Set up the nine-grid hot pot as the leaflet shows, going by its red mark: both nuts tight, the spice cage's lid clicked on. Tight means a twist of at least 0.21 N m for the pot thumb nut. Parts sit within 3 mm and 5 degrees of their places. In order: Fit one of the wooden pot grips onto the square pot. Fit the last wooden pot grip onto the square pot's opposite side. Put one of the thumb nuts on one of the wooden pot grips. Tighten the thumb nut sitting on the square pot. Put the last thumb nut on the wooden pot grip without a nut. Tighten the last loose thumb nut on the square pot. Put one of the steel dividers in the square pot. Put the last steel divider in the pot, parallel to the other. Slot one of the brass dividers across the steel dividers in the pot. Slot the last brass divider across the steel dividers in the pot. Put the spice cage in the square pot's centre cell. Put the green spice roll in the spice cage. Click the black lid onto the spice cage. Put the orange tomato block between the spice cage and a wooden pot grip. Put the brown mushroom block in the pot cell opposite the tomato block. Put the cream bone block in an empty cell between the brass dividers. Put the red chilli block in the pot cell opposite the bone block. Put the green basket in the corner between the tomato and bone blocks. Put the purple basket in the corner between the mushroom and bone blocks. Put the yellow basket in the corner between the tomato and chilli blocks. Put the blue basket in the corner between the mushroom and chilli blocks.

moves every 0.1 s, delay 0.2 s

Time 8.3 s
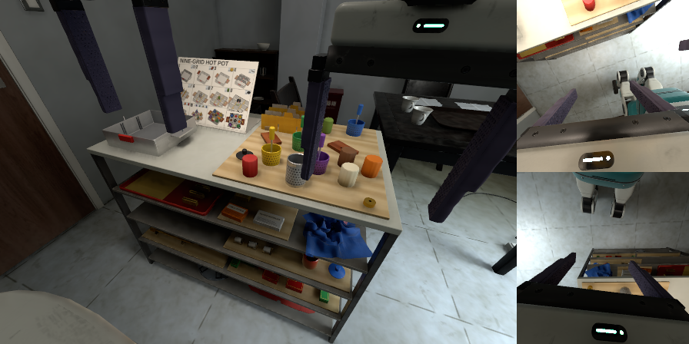C535 R528539300500600500414500551128e581505258 L457525322500600500586500449128e395487291 E530535

hold
R500499500 L500498500
R500494500e500494500 L500494500e500494500
R500489500e500488500 L500489500e500489500
R500484500e500484500 L500485500e500484500
R500480500e500481500 L500480500e500481500
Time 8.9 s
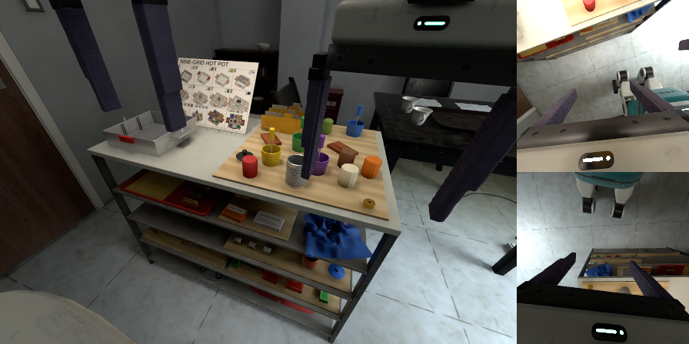C535 R528539300500600500414500551128e580505258 L457524322500600500586500449128e396487291 E530535

R500475500e498477500 L500475500e501478500
R500476500e499478500 L500476500e501478500
R500478500e500479500 L500478500e501478500
R500480500e500479500 L500480500e500479500
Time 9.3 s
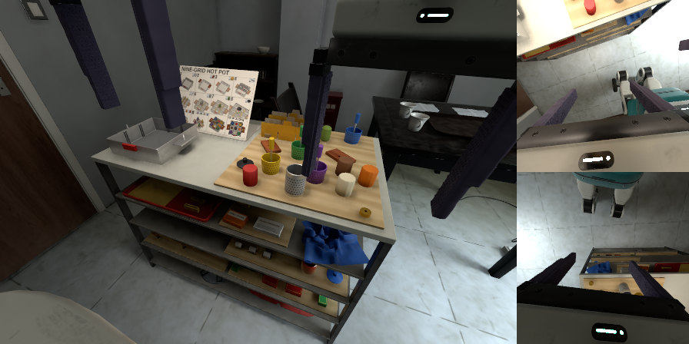C535 R529538300500600500414500551128e580504258 L457523322500600500586500449128e396486291 E530535

R500480500e500479500 L500480500e500480500
R500479500e500480500 L500480500e500480500
R500479500e500479500 L500479500e500479500
R499480500e500479500 L500479500e500479500
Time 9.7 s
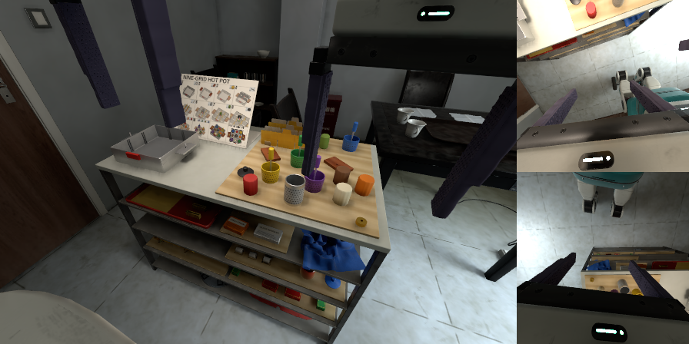C535 R529538300500600500414500551128e580506258 L457523322500600500586500449128e396487291 E530535

R500479500e500479500 L500479500e500479500
R500479500e500480500 L500480500e500479500
R500480500e500480500 L500480500e500480500
R500481500e500480500 L500481500e500480500
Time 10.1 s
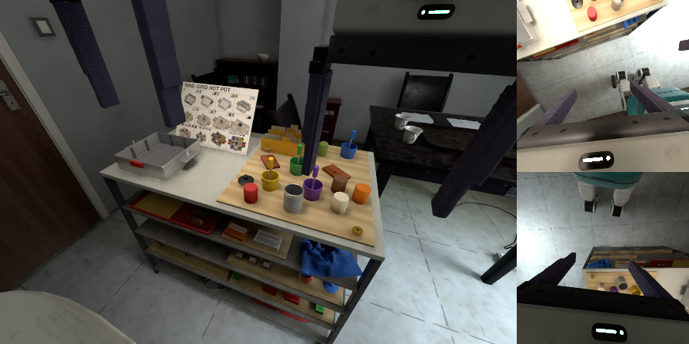C535 R529537300500600500414500551128e580504258 L457523322500600500586500449128e396486291 E530535

R500480500e500480500 L500480500e500480500
R500480500e500480500 L500480500e500480500
R500481500e500480500 L500480500e500480500
R500481500e500480500 L500481500e500480500
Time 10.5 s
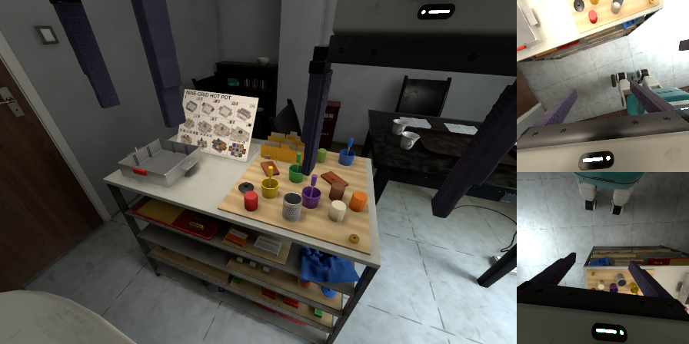C535 R529537300500600500414500551128e580504258 L457523322500600500586500449128e396486291 E530535

R500482500e501481500 L500482500e499481500
R500485500e502483501 L500486500e498483501
R500491500e502488501 L500491500e498488501
R500496500 L500496500
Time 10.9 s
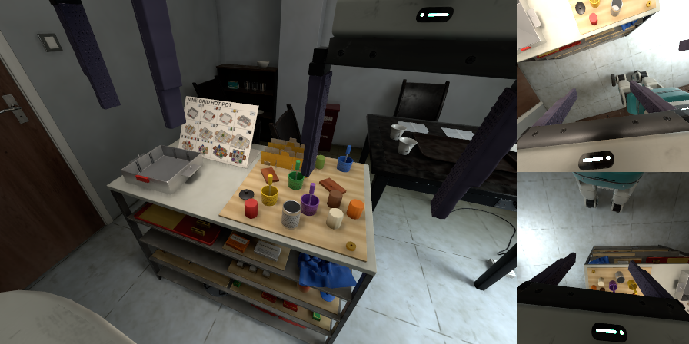C535 R528539300500600500414500551128e580505258 L457524322500600500586500449128e396487291 E530535

hold
hold
hold
hold
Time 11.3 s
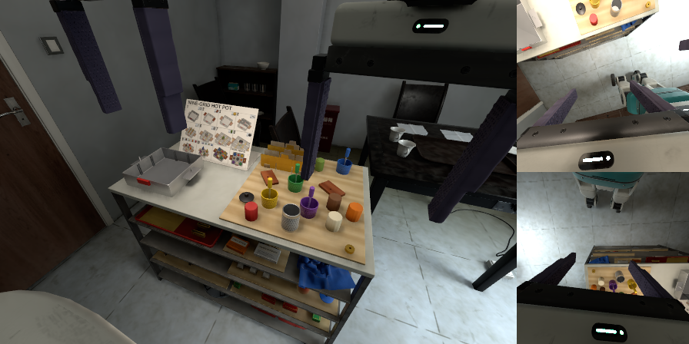C535 R528539300500600500414500551128e581505258 L457525322500600500586500449128e395487291 E530535

hold
B501500503
B502500510
B503500518
B504500526
B505500533
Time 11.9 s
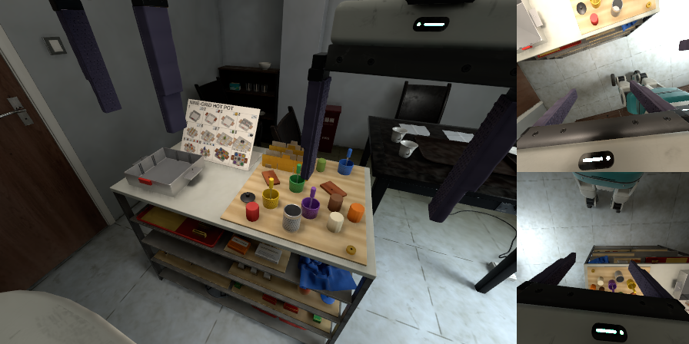C535 R528539300500600500414500551128e580505259 L457525322500600500586500449128e395487290 E530535

L499500500 B506500540
B507500546
R499500501 B508501552
B509501558
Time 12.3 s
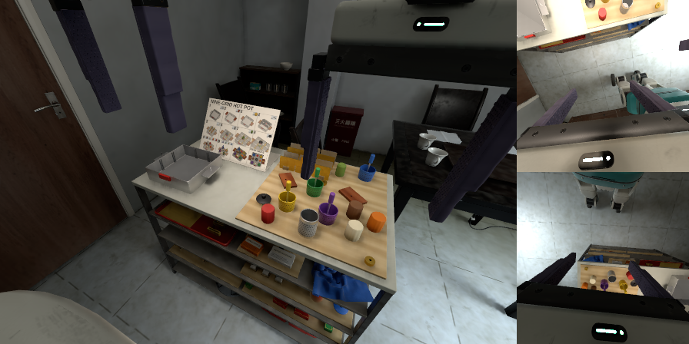C535 R528539300500600500414500551128e580505260 L457525322500600500586500449128e394487289 E530535

B510501563
B511500568
B511500572
B512501575
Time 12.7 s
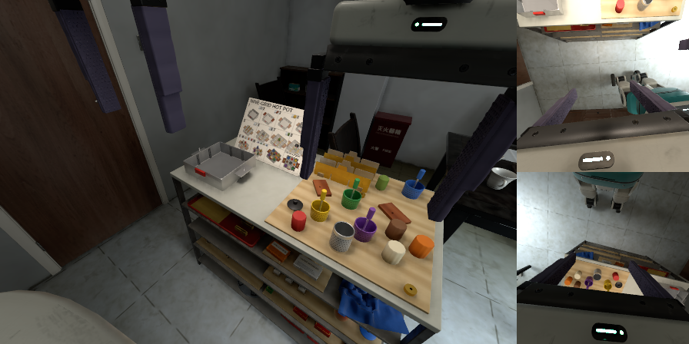C535 R528539301500600500414500551128e579505261 L457525322500600500586500449128e394487289 E530535

L499499500 B512501577
B512501579
B513501580
L500500499 B513501581
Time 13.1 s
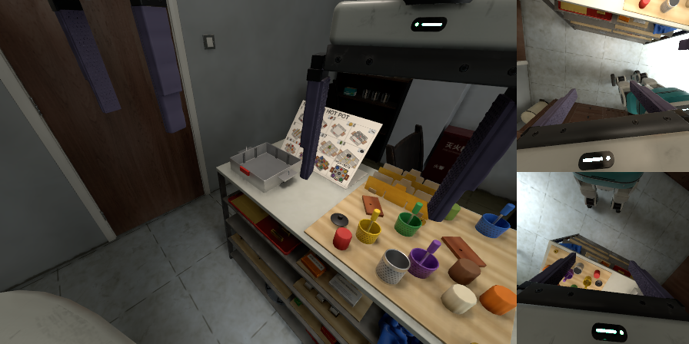C535 R528539301500600500414500551128e579505261 L457525322500600500586500449128e393487288 E530535

B513501581
R499500500 B512501579
B512501577
B512501575
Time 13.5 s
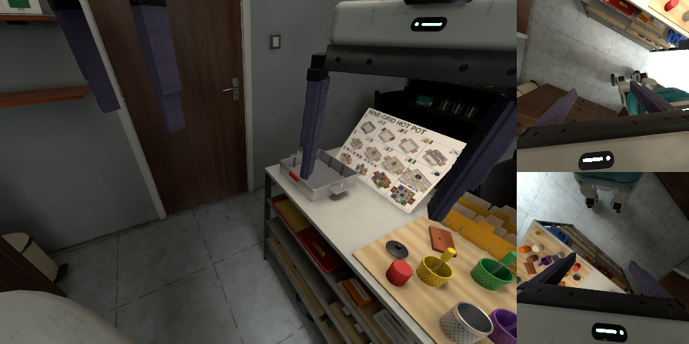C535 R528539301500600500414500551128e579505261 L457525322500600500586500449128e393487288 E530535

B511501572
B510501568
B510500563
B509500558
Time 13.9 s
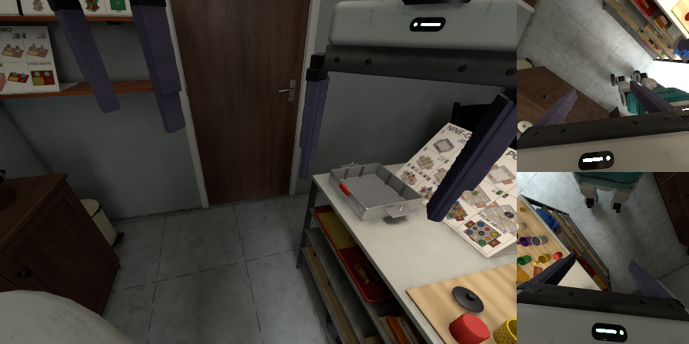C535 R528539301500600500414500551128e579505261 L457525322500600500586500449128e393487289 E530535

B508500553
B507501546
L500500500 B507501540
R501500500 B506500533
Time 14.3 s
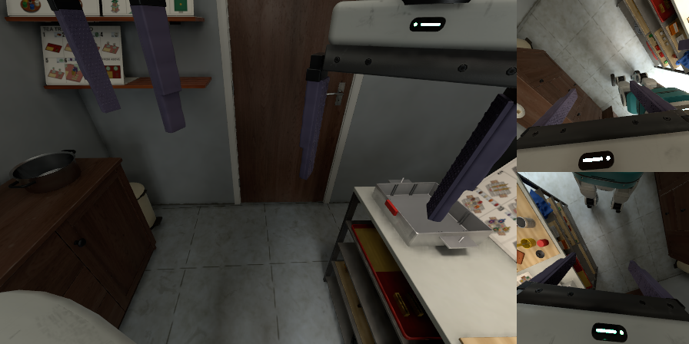C535 R528539301500600500414500551128e579505260 L457525322500600500586500449128e394487290 E530535

B504500526
R501500499 B502500518
R500500499 L501499500 B501500510
L501500500
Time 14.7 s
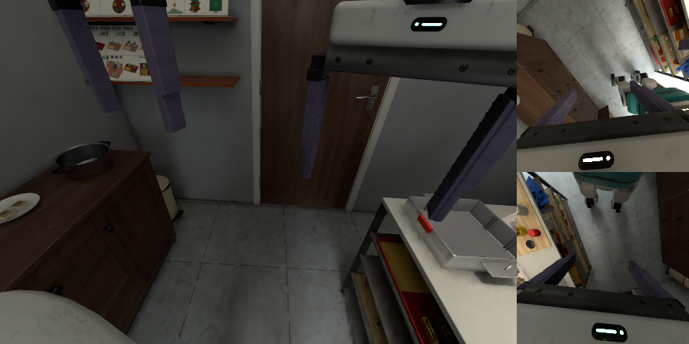C535 R528539301500600500414500551128e580505258 L457525322500600500586500449128e395487290 E530535

R501500500 L501500500
hold
hold
hold
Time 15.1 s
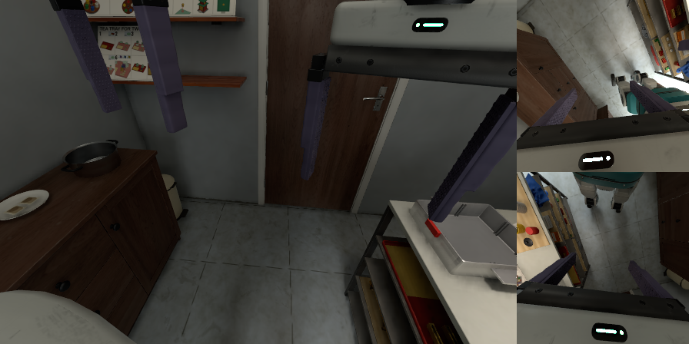C535 R528539300500600500414500551128e580505258 L457525322500600500586500449128e395487291 E530535

hold
hold
E490501
E467505
E435510
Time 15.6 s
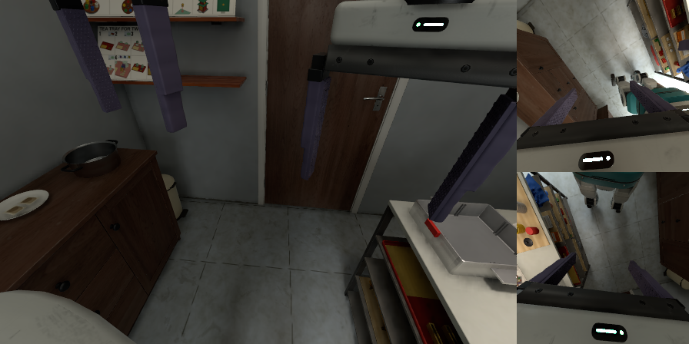C535 R528539301500600500413500550128e580505259 L456524322500600500587500450128e395487290 E530535

E403514
E378518
E362520
E359520
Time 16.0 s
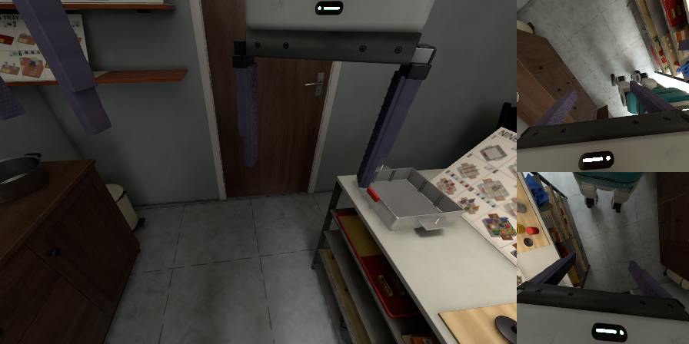C538 R501538308500600500401500515128e565504287 L427523301500600500599500485128e381486250 E509538

E368519
E388516
E418512
E452507
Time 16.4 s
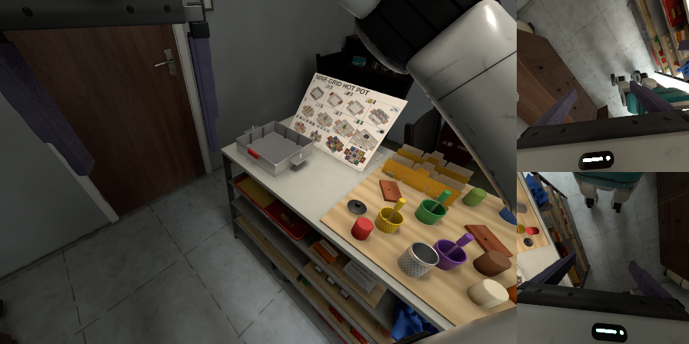C543 R458537298500600500409500458128e523503316 L400522251500600500591500542128e391484183 E475543

hold
hold
hold
hold
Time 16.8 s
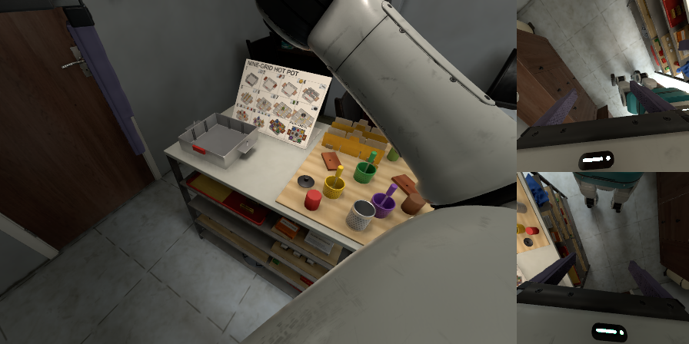C545 R448536291500600500418500443128e509502320 L398522235500600500582500557128e400484166 E466545

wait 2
R506502503500502500496e509497504
R514506507500504500500e520492509
R526509512500507500500e535488514
R536513516500510500506e547485515
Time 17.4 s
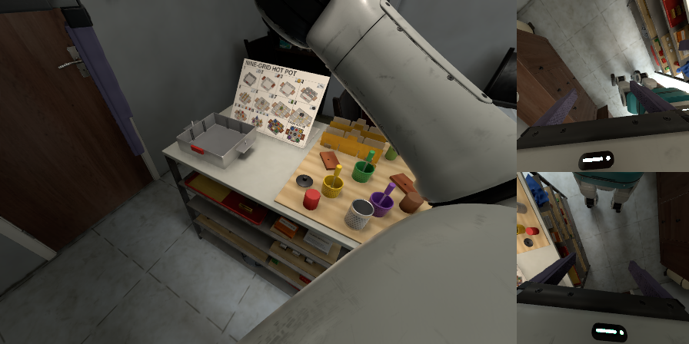C545 R450537292500600500417500445128e513500322 L398522235500600500582500557128e401484166 E466545

R541515519499512500500e554487514
R543515520499513500500e552496514
R543516520499513500500e548506514
R543516520500513499500
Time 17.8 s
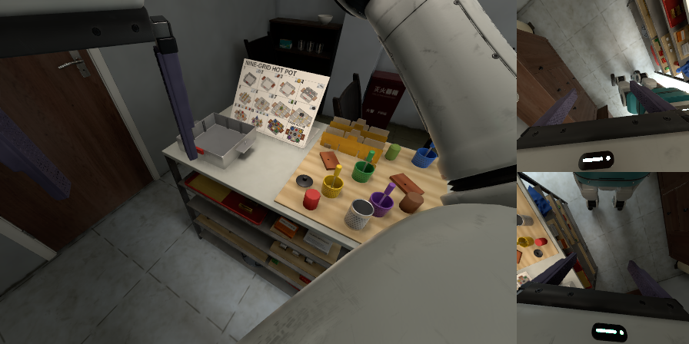C545 R466543299499600500409500459124e535496329 L398522235500600500582500557128e400484166 E466545

R543516521500513499500
R542517522500513499500
R541517524500513499500
R540517527500513499500e545518500
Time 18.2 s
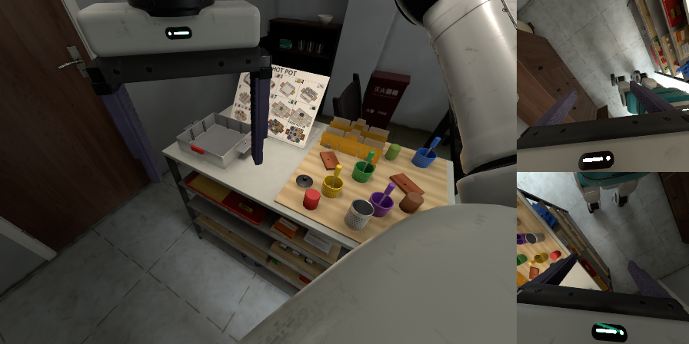C545 R485551308499600500402499478124e557503333 L398522235500600500582500557128e400484166 E466545

R539517529500513499500e544518496
R538516530500513499500e542521494
R538515529500512499500e541521491
R540515526500512499500
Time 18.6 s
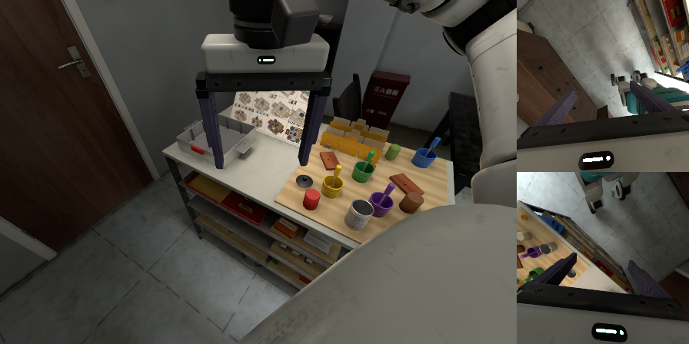C545 R503558321499600500400499499124e577512332 L398522235500600500582500557128e400484166 E466545

R542515522500512499500
R543515520500512500500
R544515517501512500500
R545515514501512499500
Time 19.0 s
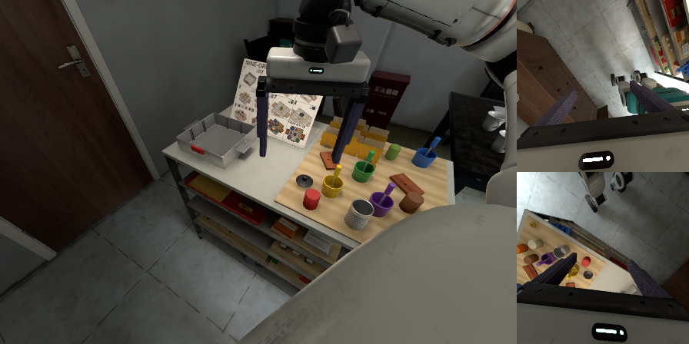C545 R521565332499600499402500518124e595522325 L398522235500600500582500557128e400484166 E466545

R546516511500512499500
R546517510500512499500
R546516511500513499500
R546516512500513499500
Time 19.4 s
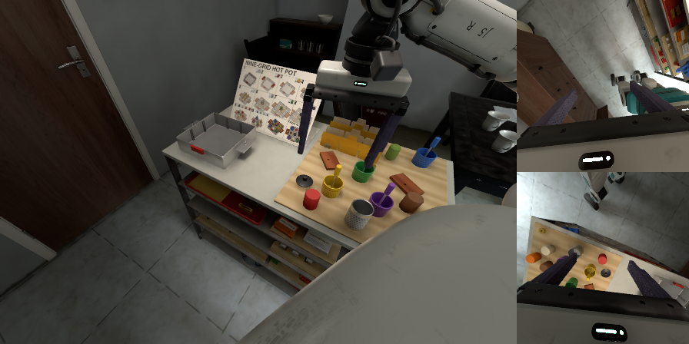C545 R541573338499600499407499536124e610533313 L398522235500600500582500557128e400484166 E466545

R544516515501513499500
R543516518501513499500
R543516520500513499500e510511480
R543516521500513499500e508509483
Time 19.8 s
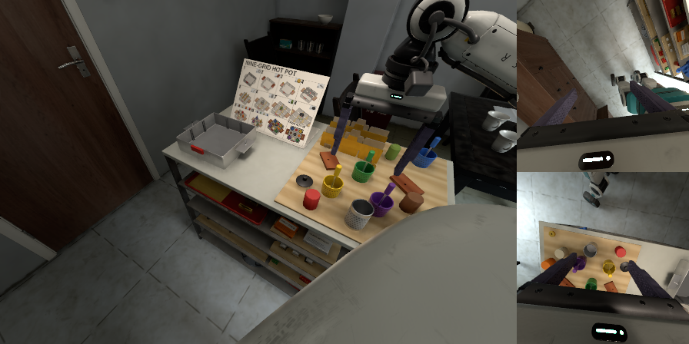C545 R562580344499600500416500554124e618540300 L398522235500600500582500557128e400484166 E466545

R542516520501512500500e506505485
R542517520501512499500e506500486
R543517520501513499500
R543516521500513500500
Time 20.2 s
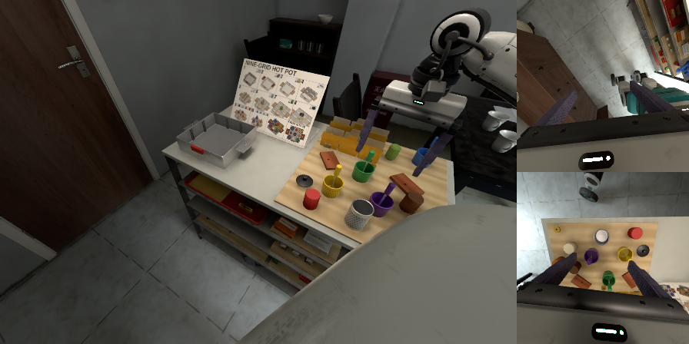C545 R579586351499600499426500568124e621542294 L398522235500600500582500557128e400484166 E466545

R543516521500513500500
R542516521501513499500
R542516521501512499500e498500505
R541516522501512499500e496500510
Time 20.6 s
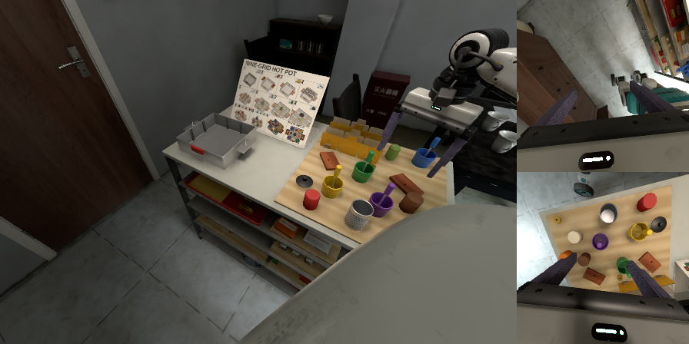C545 R601595361499600499444500583124e622541291 L398522235500600500582500557128e400484166 E466545

R540516522501512499500e495497512
R539515520501512499500e494495514
R536514518501511499500e492497516
R531512517501509499500
